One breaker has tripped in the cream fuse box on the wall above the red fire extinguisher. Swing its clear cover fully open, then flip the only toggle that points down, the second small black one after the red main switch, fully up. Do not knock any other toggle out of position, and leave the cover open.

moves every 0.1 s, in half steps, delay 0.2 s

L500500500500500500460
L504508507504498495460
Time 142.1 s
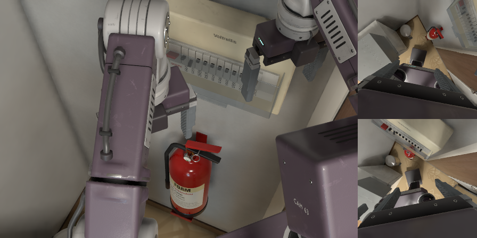C558 R544659363500600500593500536110e568623314 L489659334500600500593500536110e483623280

L509524517508498488460
L515540527514496479460
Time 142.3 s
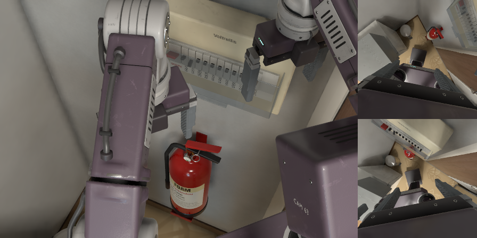C558 R544659363500600500593500536110e568623314 L490659334500600500593499536108e483623280

L520552537519494472460
R499498498 L523556542522494469460
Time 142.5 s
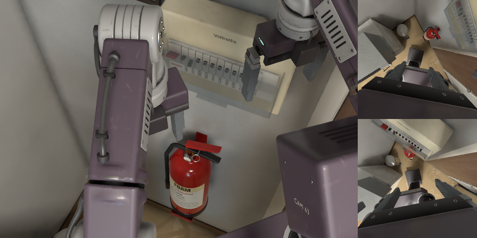C558 R544659363500600500593500536110e568623314 L491662337506600504593493537056e483622278

L524558545522492467471
L526558547522492467500
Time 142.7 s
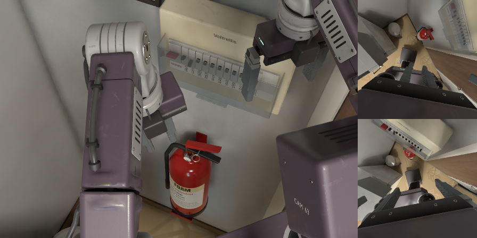C558 R544659363500600500593500536110e568623314 L493667340514599509591484538029e483622275

L526556547524494467500
L524556547524494467500
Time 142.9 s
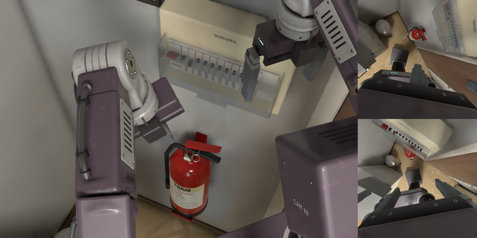C558 R544659363500600500593500536110e568623314 L496675346528594518586467539000e483622272

L524556545522492467500
L524554545522492467500
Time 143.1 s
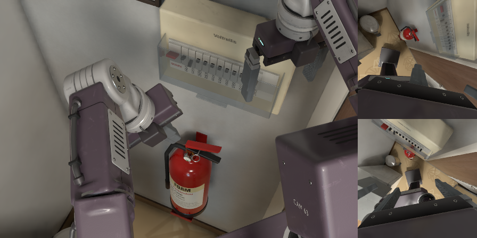C558 R544659363500600500593500536110e568623314 L498679349536590524582457538000e483623270

L522554546524492467500
L520554545524492467500
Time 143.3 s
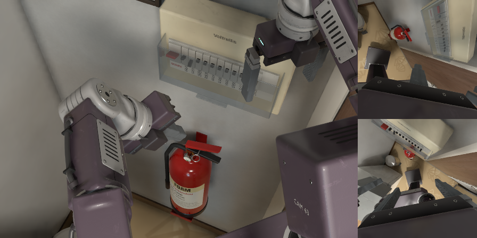C558 R544659363500600500593500536110e568623314 L502687355549581533573441535000e484623271

L521554544522492467500
L521554544522492467500
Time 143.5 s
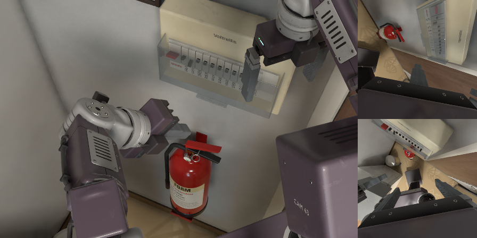C558 R544659363500600500593500536110e568623314 L504691359555574539567433533000e483622274

L520554545522492467500
L518554545522492469500
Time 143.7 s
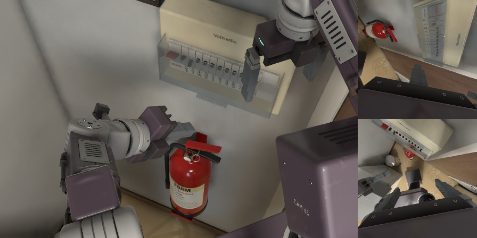C558 R544659363500600500593500536110e568623314 L507699365564560547554421528000e481623280

L518552545522492469500
L518552545524492467500
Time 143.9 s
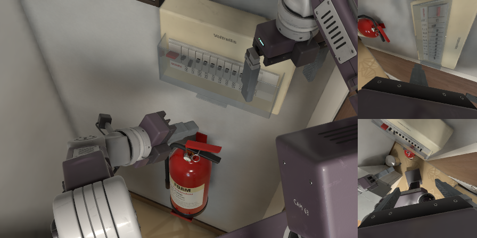C558 R544659363500600500593500536110e568623314 L509705369569548553543413523000e477624290

L519552543524492467500
L517552542522492467500
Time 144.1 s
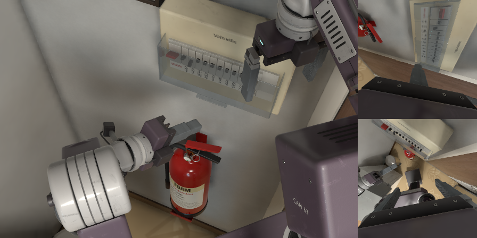C558 R544659363500600500593500536110e568623314 L511710374573536558533407517000e473628302

L517552542522492467500
L515550540522490469500
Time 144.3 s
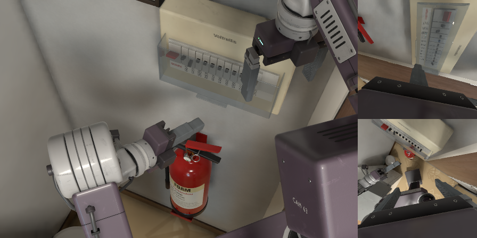C558 R544659363500600500593500536110e568623314 L513716379575522562521403510000e468637316

L516548538522492469500
L512542529518494474500
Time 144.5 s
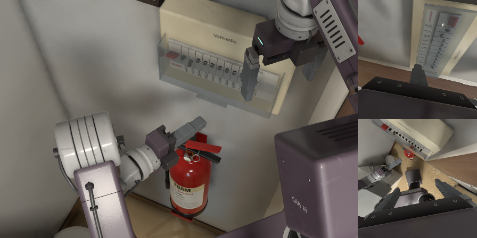C558 R544659363500600500593500536110e568623314 L515722384575509565509400503000e466649329

L509532519514494479500
L507518510510496486500
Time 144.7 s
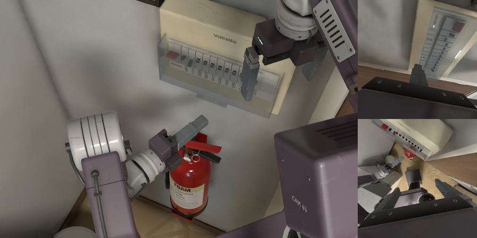C558 R544659363500600500593500536110e568623314 L516727388574496567498400496000e466663338

L503506503
L502500499501498498500
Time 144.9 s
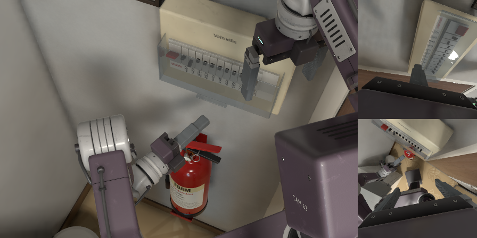C558 R544659363500600500593500536110e568623314 L517730390572488568491401492000e467673342

hold
hold
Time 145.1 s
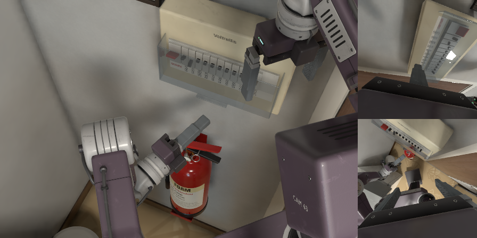C558 R544659363500600500593500536110e568623314 L517730390572486568490401490000e468676343

hold
hold
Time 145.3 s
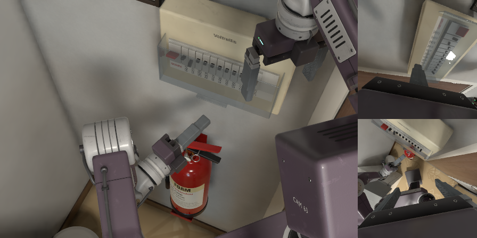C558 R544659363500600500593500536110e568623314 L517730390571486569490401491000e469676343

hold
L499498496
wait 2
L502500501
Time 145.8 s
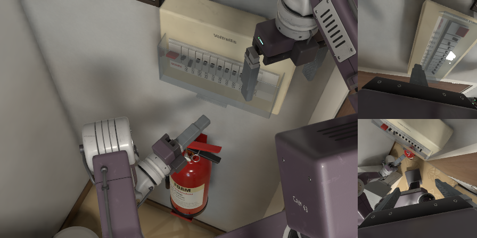C558 R544659363500600500593500536110e568623314 L517730390571486569490401491000e469676343

L506512521500498500500
L513520541500496500500
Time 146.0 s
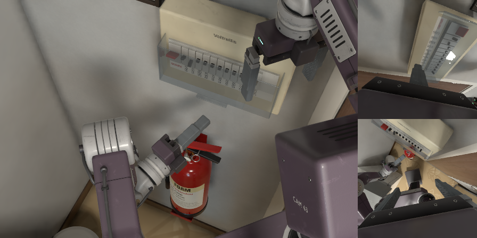C558 R544659363500600500593500536110e568623314 L517730390571486569490401491000e469676343

L520508552
L522488552
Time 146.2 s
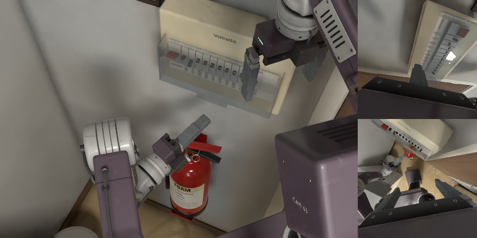C558 R544659363500600500593500536110e568623314 L518731392571486569490401490000e470677344

L519474541
L513468527
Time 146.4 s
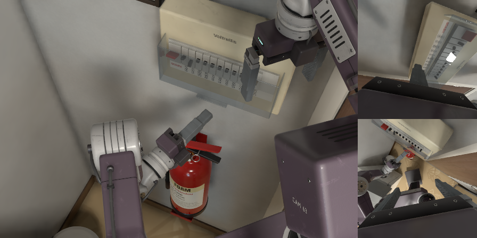C558 R544659363500600500593500536110e568623314 L520733398570486570490401490000e473679345

L502468507
L495468488
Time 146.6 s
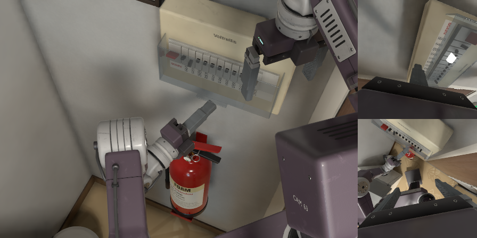C558 R544659363500600500593500536110e568623314 L522730403570486570490401490000e475677344

L487468467
L479462450
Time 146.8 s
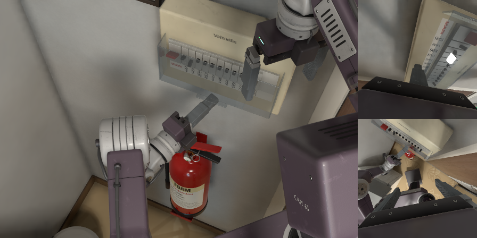C558 R544659363500600500593500536110e568623314 L523727404570486570490401490000e476674344

L476444441
L475428436
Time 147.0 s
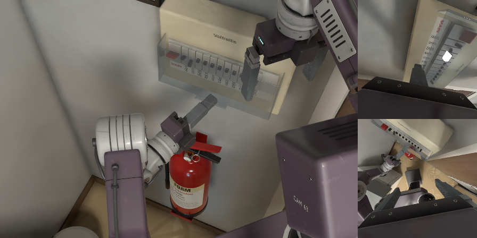C558 R544659363500600500593500536110e568623314 L521725401570487570491401491000e475671343

L477410443
L484404456
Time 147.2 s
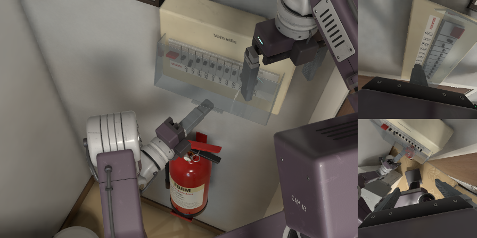C558 R544659363500600500593500536110e568623314 L518721395570488570491401492000e472666340

L490402470
L495402480
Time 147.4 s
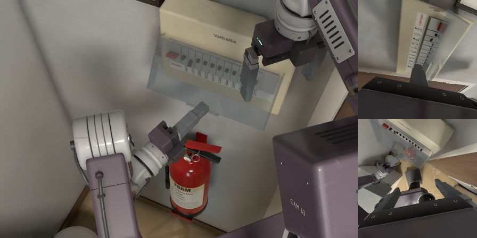C558 R544659363500600500593500536110e568623314 L515712388570487570491401491000e469657335

L498406491
L502416501
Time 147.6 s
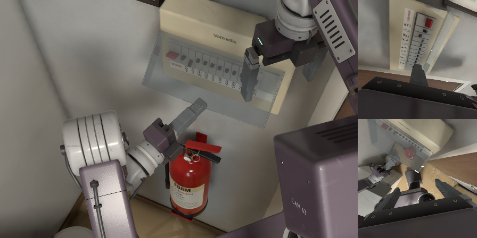C558 R544659363500600500593500536110e568623314 L514704385570487571491401491000e469648328

L504432507
L505446510
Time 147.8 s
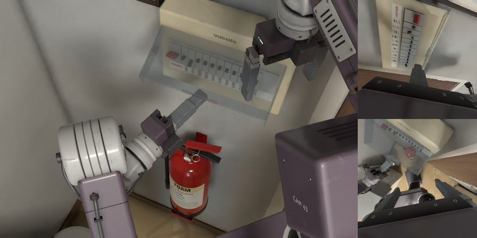C558 R544659363500600500593500536110e568623314 L514694384570487570491401491000e470640320

L505462510
L505474506
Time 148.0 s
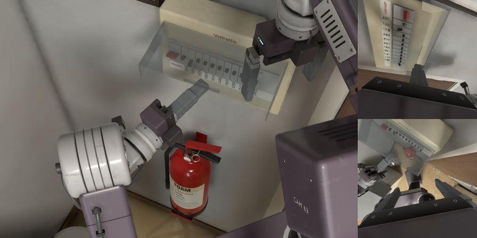C558 R544659363500600500593500536110e568623314 L514685385570487570491401491000e472635314

L502484501
L501490498
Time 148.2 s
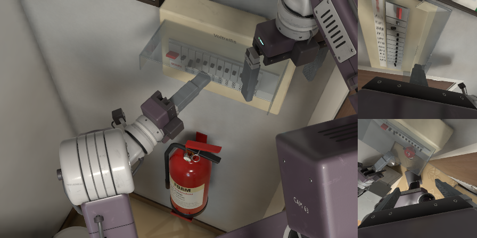C558 R544659363500600500593500536110e568623314 L515681387570487570490401491000e474633311

hold
hold
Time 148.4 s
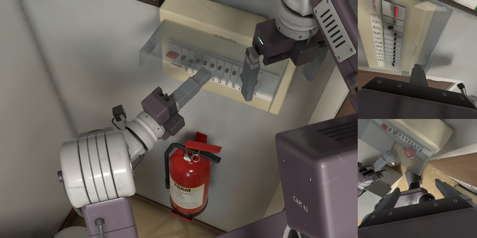C558 R544659363500600500593500536110e568623314 L515679387570487570490401491000e474632310

L492518498502498501500
L482542503499494502500
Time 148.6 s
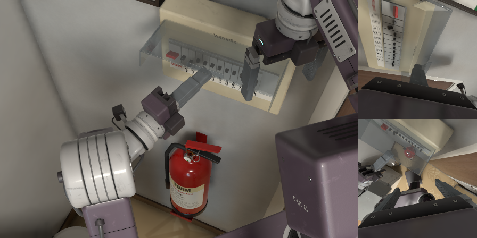C558 R544659363500600500593500536110e568623314 L515679387570487570490401491000e474632310

L473566515497488503500
L464578529494484505500
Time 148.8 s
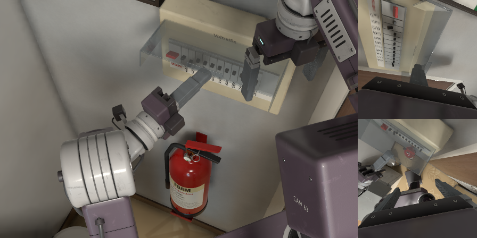C558 R544659363500600500593500536110e568623314 L515680387570487570490401491000e474633311

L460584543492482506500
L463584549492480506500
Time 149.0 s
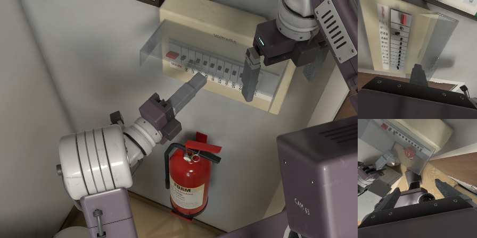C558 R544659363500600500593500536110e568623314 L513685388568488572491401491000e472636316

L472578554494482505500
L482568555494484505500
